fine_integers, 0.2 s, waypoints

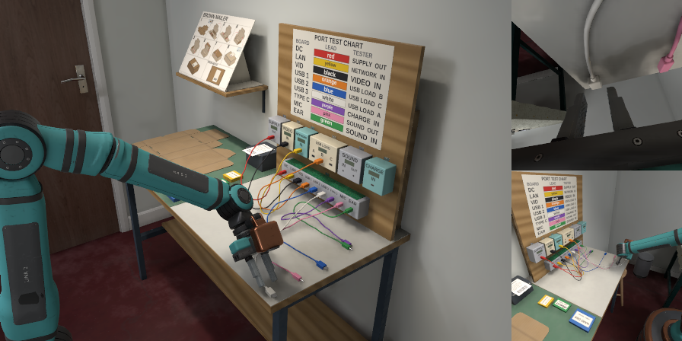R 563 -300 37, -11 -72 -68, 99 -15 0, 29. Base. Camera -30 -951 781, 58 68 -44, 76 -65 -1
56321,-30001,3672,18777,16216,-8173,2880,0,0,0

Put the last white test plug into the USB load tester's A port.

56305,-30573,1999,18811,16189,-8185,2880,-7,-6,-5
